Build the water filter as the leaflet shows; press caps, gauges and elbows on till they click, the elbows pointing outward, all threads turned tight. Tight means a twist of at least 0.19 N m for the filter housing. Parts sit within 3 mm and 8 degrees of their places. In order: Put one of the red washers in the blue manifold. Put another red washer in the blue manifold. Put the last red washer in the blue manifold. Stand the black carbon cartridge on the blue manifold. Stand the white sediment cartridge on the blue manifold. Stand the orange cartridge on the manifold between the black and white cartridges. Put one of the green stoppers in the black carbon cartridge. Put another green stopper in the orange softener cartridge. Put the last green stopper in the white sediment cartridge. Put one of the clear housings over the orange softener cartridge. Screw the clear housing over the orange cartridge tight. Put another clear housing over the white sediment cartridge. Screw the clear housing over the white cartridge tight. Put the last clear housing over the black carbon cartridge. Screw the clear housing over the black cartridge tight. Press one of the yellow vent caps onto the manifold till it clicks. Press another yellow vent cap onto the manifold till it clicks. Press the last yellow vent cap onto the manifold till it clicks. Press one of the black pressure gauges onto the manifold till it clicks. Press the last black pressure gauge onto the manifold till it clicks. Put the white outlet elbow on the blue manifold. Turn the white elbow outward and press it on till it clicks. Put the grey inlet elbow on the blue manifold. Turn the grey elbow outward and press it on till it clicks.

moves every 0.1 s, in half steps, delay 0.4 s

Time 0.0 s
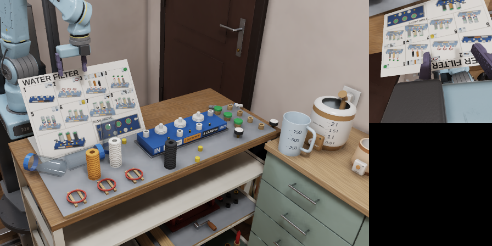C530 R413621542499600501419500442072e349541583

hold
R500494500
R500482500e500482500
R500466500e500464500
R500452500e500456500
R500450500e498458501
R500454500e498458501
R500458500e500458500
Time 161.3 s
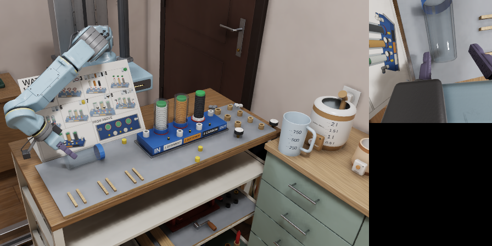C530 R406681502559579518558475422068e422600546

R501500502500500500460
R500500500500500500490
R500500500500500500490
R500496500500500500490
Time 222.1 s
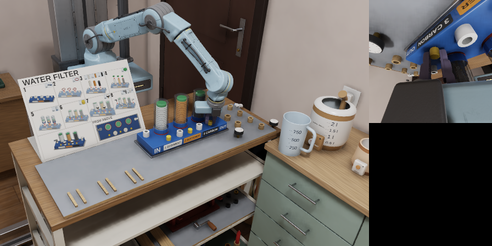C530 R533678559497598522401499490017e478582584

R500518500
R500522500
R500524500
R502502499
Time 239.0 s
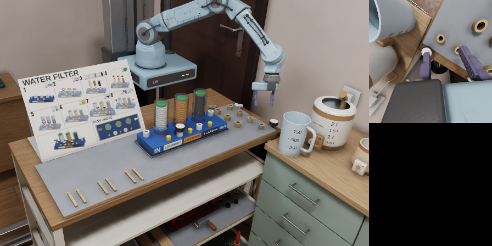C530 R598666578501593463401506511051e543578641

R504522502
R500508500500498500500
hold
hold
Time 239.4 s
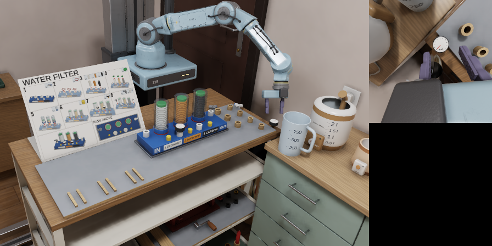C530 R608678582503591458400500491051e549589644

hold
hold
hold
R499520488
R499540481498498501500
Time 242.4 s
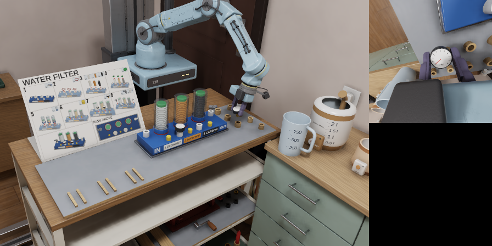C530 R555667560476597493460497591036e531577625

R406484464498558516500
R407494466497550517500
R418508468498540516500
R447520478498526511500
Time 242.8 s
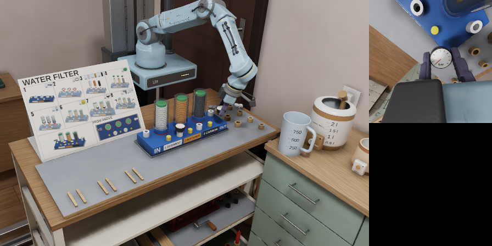C530 R535664553467594507508495600036e527580619

R472528490499514506500
R492520498
hold
hold
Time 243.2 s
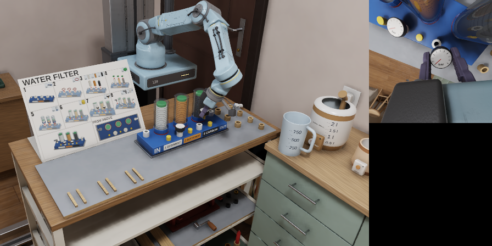C530 R518665546461590517539499592036e523586611

hold
hold
hold
hold
R500502500
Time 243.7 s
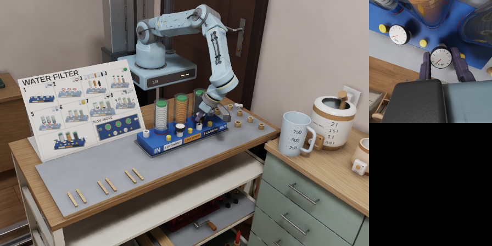C530 R517667546460590518540500591036e522587610

R499506503
R500508507
R500508507501502497500
R500508507
R498510504
R501510502
R500510500
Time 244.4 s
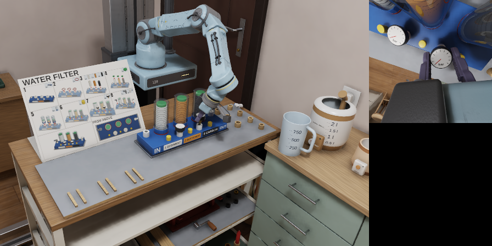C530 R517668547461590518541500591036e523587611

R499510498
R502512499
R502512499
R502510499
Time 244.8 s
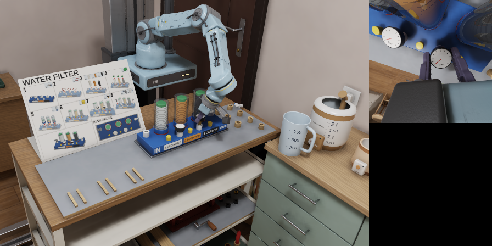C530 R517670548462591518541499591036e523588611

R502510499
R502510499
R502510499
R502512499
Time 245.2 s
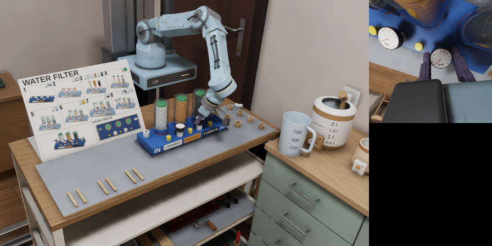C530 R517673548461590518541499591036e523589610

R502516499
R502520499
R502524499
R501500497500500500500
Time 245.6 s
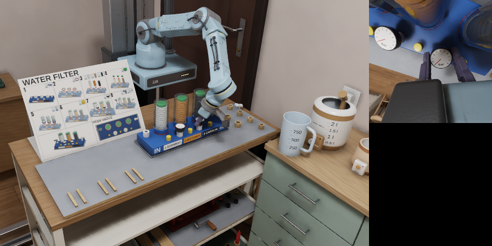C530 R517674548462590519541499591036e523590610

R502500499
hold
hold
hold
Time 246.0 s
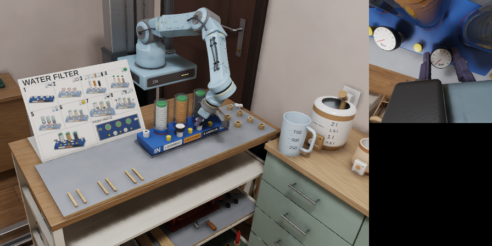C530 R517674548462590519541498591036e523590610

hold
R502496499497500499500
R502492499
hold
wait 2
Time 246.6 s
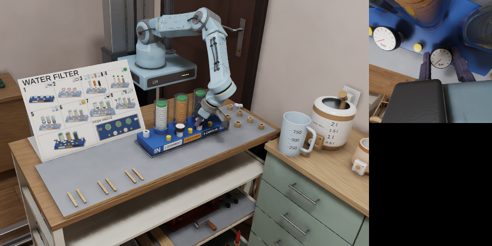C530 R517674548462590519541498591036e523590610

R502496499498500501511
R502498499497500499500
R501500497
R499496496
R503474493
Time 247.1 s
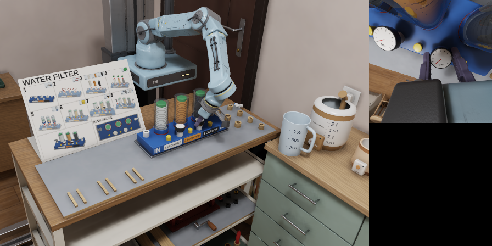C530 R517674548462591518541499591038e523590610

R508444494500498500508
R508412497499492498500
R504392499497484499500
R505380504494480499500
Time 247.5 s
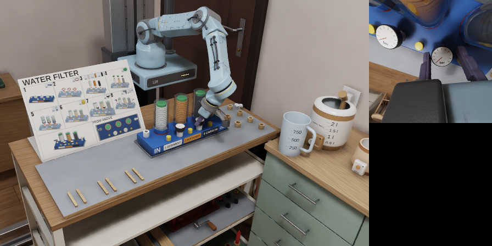C530 R517671547462591517541500591047e523589610

R513386513494476499500
R534414540494472499500
R551450565494468499500
R562498581493466500500
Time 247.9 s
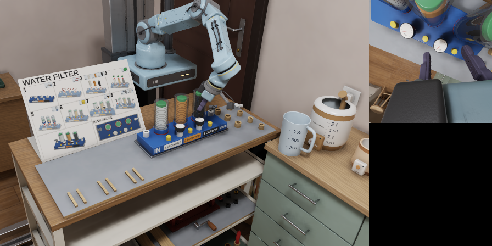C530 R519649547462592511531502595055e521575616

R563536586491464501500
R563556586492464503500
R561558584492464503500
R560560582492464506500
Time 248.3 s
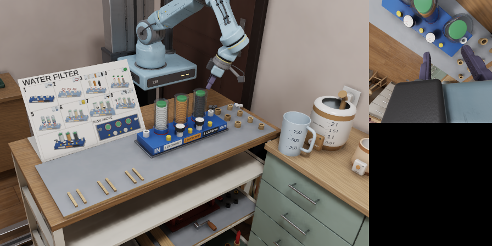C530 R528638559462592497508506600055e524561633

R563562586492464506500
R563562586493464507500e540514567
R561560584491464508500
R561560584491466508500
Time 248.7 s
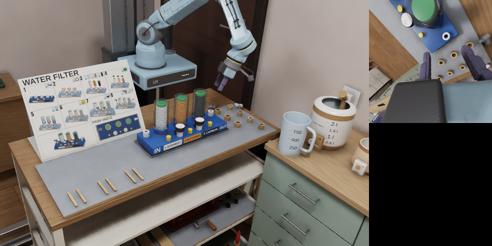C530 R542650577462591481480512597055e533559649

R564562587492468510500
R561560587492470510500
R560560585494474509500
R558558582494478509500
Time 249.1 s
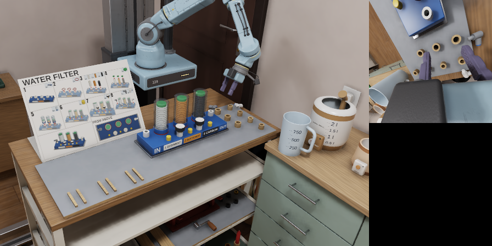C530 R555664596464587465454516587055e542564665

R553554575496480508500
R539540558496486505500
R526528538498492504500
R514512517
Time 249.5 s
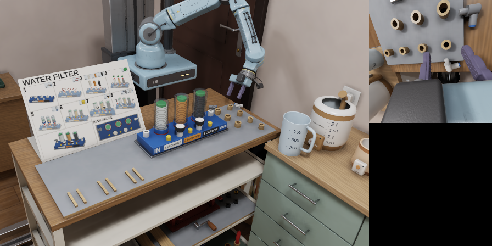C530 R568677614466582453436516575055e552575682

R504504507
hold
hold
hold
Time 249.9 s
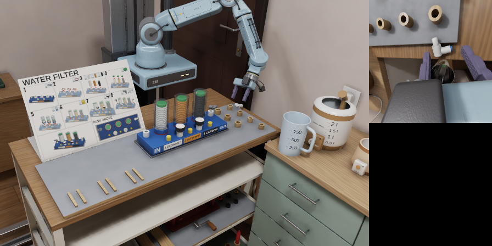C530 R575683623467580449430516570055e555582690

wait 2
R502512492508494497500
R503524486516488494500
R497530488514490495500
R492530496508496497460
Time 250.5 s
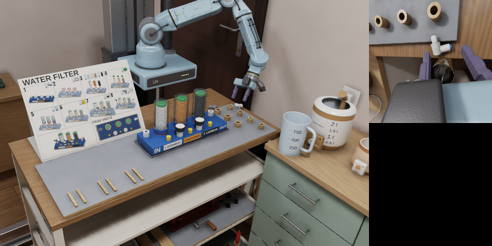C530 R575683623467580450430516570055e555581690

R494520499502500499460
R497506499500500500460
R499504498499500498460
R500500500499500498490
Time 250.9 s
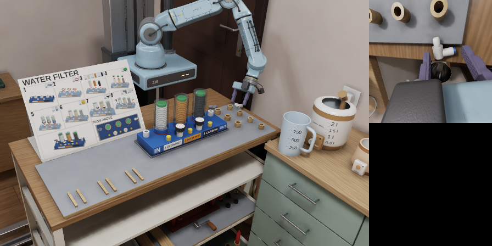C530 R574689621473585455427512567055e555582683

R500500500500500500490
R499498498500498500490
R498478497499494503500
R494456494501486509500e484466498
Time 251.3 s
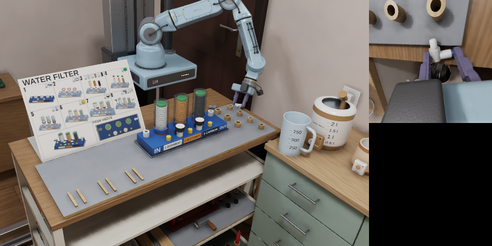C530 R574690621473585455427512567041e555582683

R482448483503466522500e480458492
R471454471503448537500
R464464464505438547500
R461472464506436552500
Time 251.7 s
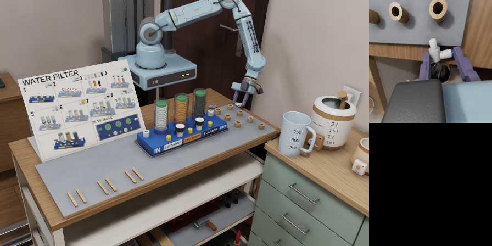C530 R573685621473584454423510563041e553578683

R464478464506438552500
R468480466507438553500
R466482467508440558500
R467484469509442559500
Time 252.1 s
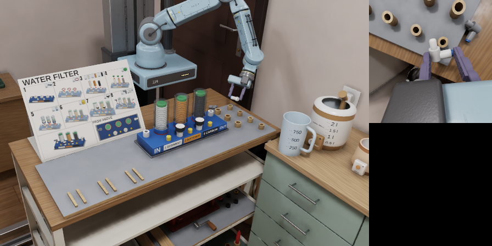C530 R566677614469577445405479524041e550573681

R468484471510444561500
R470484470511448563500
R470484470510450565500
R470484470510450565500
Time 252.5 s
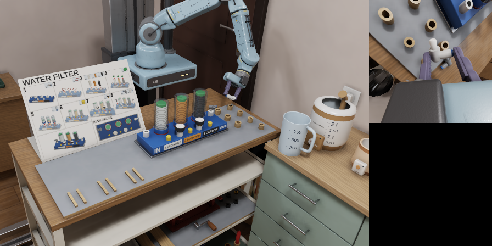C530 R558673606466567434423440479041e550572680

R468484471511452567500
R468484471511456570500
R468484471512460571500
R470484470513462573500
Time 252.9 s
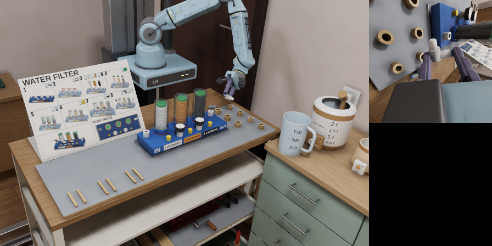C530 R552669600463556426473417451041e551573680

R466482467513464573500
R466482467513466573500
R465484466514468575500
R461484464515472576500
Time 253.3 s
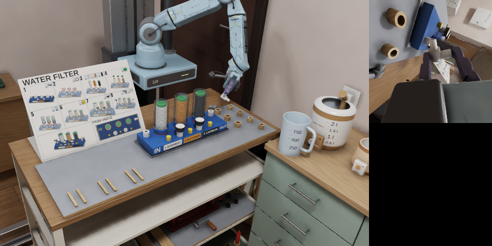C530 R545666593461543419535425444041e552576679

R460492462513476573500
R461502464511480563500
R473516475509488545500
R487524487505494525500
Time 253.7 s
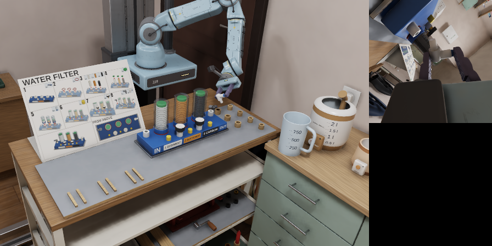C530 R537662585460530413580465451041e554581679

R496518498501496512500
hold
hold
hold
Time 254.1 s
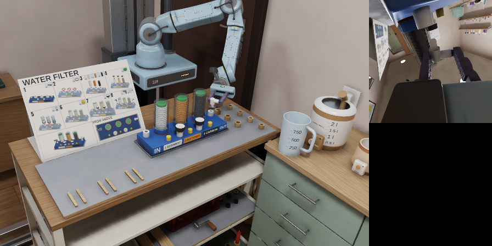C530 R531664580460521411591499459041e558590677

hold
hold
hold
R500502500
R499506503499500503500
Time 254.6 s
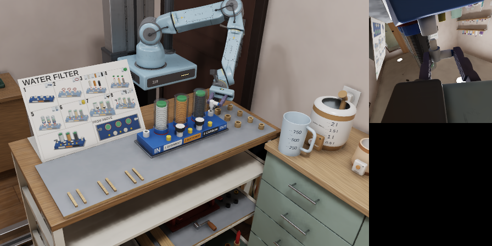C530 R531665580460521411591500459041e558591677

R499508506
R502510506
R499510503498500501500
R500510500
R500510500
R500512500
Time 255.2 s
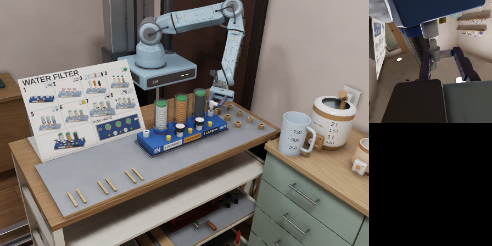C530 R531667581460520411591501459041e559593678

R500514500
R500510500
R500510500
R500508500
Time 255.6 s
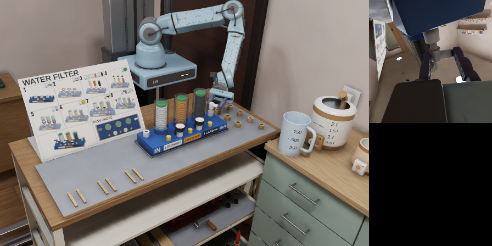C530 R531669581460519410591502459041e560596677

hold
R501502502
hold
hold
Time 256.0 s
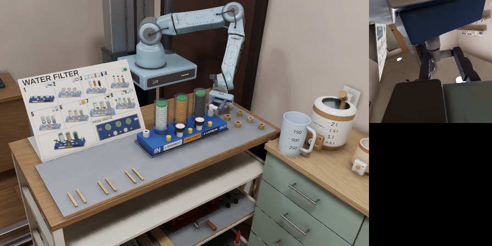C530 R531671581460519410591502459041e560597677

R500502500502500499511
hold
hold
hold
